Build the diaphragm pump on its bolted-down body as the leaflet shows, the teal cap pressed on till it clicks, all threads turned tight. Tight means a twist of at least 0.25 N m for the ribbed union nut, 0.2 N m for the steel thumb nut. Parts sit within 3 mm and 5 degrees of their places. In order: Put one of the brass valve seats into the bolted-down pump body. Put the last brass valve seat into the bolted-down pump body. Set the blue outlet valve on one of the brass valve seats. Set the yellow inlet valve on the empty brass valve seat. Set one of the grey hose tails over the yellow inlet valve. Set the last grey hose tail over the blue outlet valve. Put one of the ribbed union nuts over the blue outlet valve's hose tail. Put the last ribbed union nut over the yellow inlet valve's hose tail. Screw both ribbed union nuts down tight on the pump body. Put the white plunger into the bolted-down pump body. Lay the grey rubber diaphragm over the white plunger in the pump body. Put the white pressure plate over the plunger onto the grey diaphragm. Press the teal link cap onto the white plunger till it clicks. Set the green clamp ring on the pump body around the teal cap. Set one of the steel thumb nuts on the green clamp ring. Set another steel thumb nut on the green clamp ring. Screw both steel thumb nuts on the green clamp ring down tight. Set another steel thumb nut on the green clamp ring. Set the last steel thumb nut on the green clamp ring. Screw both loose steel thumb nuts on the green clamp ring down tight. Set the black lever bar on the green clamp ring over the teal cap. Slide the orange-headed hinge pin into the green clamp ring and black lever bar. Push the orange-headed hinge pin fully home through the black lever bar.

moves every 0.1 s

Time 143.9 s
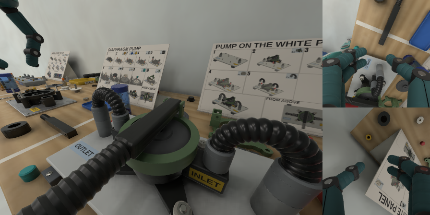C525 R650489318500599516411508455041t500470645i512528646m488528646e627435238 L424499307500600500518500598035t500527646i512475647m488475647e382427248 E500525

R538530515507491497500
R523544510504495498500
R509554505e503515507
R501558501500500500500e501512506
R499557500e501515507
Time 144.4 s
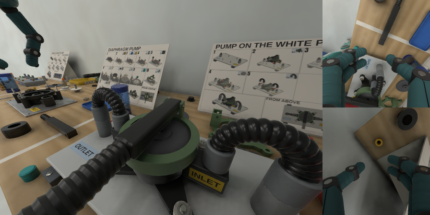C525 R658516322501598520414511450041t500470645i512528646m488528646e628443243 L424499307500600500518500598035t500527646i512475647m488475647e382427248 E500525

R500552500e501517508
R500547500500500501500
R499536500
R500526500
R499513500
